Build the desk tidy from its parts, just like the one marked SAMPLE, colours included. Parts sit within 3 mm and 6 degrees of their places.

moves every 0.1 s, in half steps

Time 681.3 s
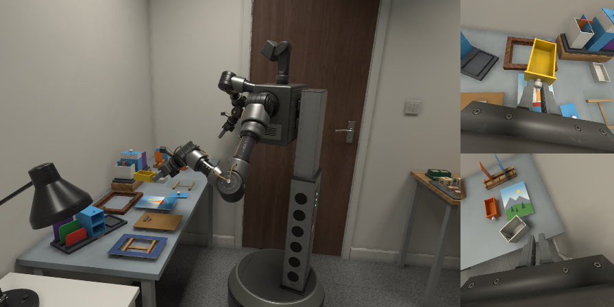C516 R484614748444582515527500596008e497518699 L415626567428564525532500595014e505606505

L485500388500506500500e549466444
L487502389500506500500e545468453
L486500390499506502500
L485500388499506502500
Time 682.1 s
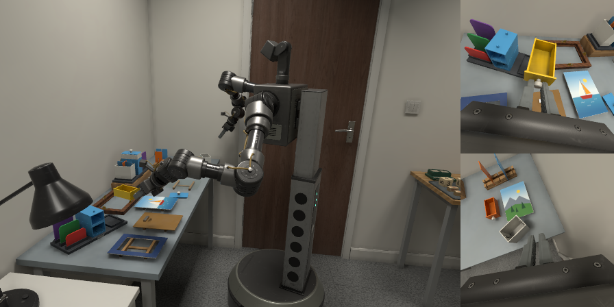C516 R484615748445582515527500596008e497518699 L409625518431564533543500591014e517590488

L486500390498506499500e484458477
L486502390498506499500e476454478
L488512392500506500500
L488542412500506500500
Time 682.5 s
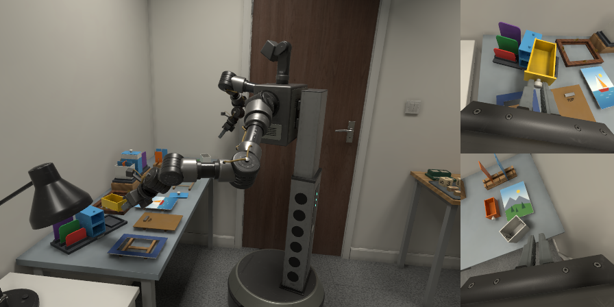C516 R484614748444582515527500596008e497518699 L406626495433564537547499588014e512580483

L488568436
L482572470
L476562500497500501500
L482534509
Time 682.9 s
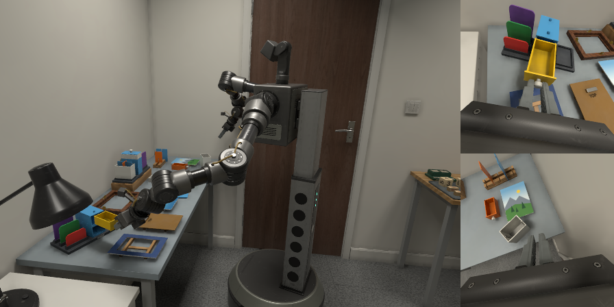C516 R484614748445582515527500596008e497518699 L401641487433564538549500587014e503580485

hold
hold
hold
L497498508
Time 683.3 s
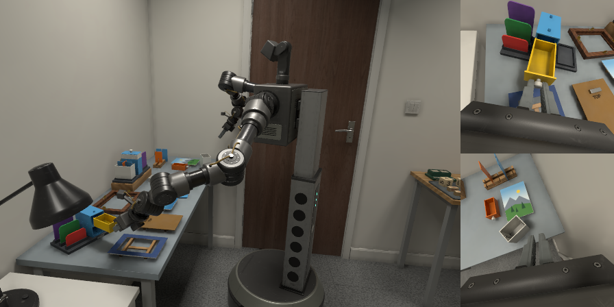C516 R485614748444582515527500596008e497518699 L401642487433564537549500587014e502580486

L491496513
L486496513
L485498511
L486500510
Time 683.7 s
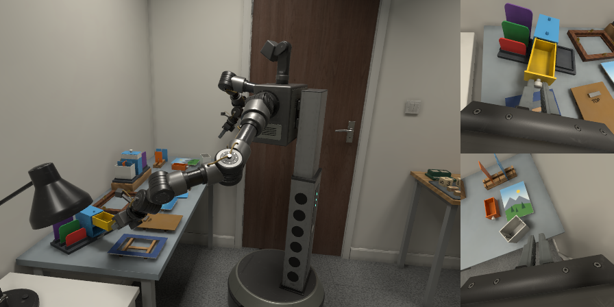C516 R484615748445582515527500596008e497518699 L398642490433565537549500587014e500580487

L484498509502500501500
hold
hold
L502500501
